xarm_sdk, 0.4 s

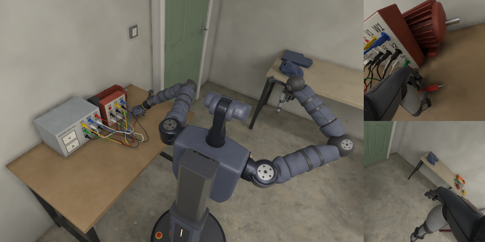R 506 -186 397, 0 0 -100, 100 0 0, 96, tips 15 -12 123, 21 106 124, 4 106 125, -13 107 122, -28 104 102. L 365 666 2, 19 11 -98, 51 -86 0, 6, tips 18 -32 106, 18 -62 107, 7 -43 74, -10 -40 66, -21 -39 59. Base. Camera -583 -149 1107, 66 32 -68, 49 -87 7
right.set_servo_cartesian([505.7, -185.8, 396.8, -179.9, 0.0, 90.0])
right.set_gripper_position(850)
right.move_thumb(14.9, -12.1, 123.1)
right.move_index(21.1, 105.7, 124.2)
right.move_middle(3.9, 106.3, 125.3)
right.move_ring(-12.5, 106.7, 121.6)
right.move_little(-28.1, 104.4, 102.2)
left.set_servo_cartesian([364.5, 665.7, 1.8, -179.9, -12.7, 30.9])
left.set_gripper_position(53)
left.move_thumb(17.6, -31.6, 106.1)
left.move_index(18.1, -62.3, 107.4)
left.move_middle(6.6, -43.1, 74.5)
left.move_ring(-10.1, -40.1, 66.0)
left.move_little(-21.1, -39.2, 59.3)
base.move(0.0, 0.0, 0.0)

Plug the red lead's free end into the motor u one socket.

right.set_servo_cartesian([505.6, -185.9, 396.8, -179.9, 0.0, 90.0])
right.move_thumb(14.9, -12.0, 123.1)
left.set_servo_cartesian([365.5, 665.2, -6.0, -180.2, -12.6, 30.9])
left.set_gripper_position(55)
left.move_thumb(17.7, -31.0, 106.0)
left.move_index(17.7, -62.0, 107.2)
left.move_middle(6.6, -43.2, 74.6)
left.move_ring(-10.1, -40.1, 65.7)
left.move_little(-21.6, -38.9, 59.4)
